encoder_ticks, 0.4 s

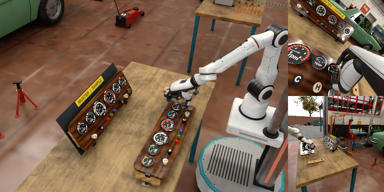R joints -45 -2 119 -55 53 61, 486 296 74, 0 -1 -100, 100 -9 0, 20, tips 24 37 155, 24 96 157, 9 62 101, -14 57 87, -31 55 80. Torso joints 391. Base. Camera 211 1508 1114, 29 -73 -62, -92 -39 3
1538,2023,3403,1420,2650,2742,20,24,37,155,24,96,157,9,62,101,-14,57,87,-31,55,80,391,0,0,2048

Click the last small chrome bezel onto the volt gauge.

1543,2032,3409,1427,2632,2751,22,24,36,155,24,97,157,8,62,105,-14,57,93,-30,55,84,391,0,0,2048
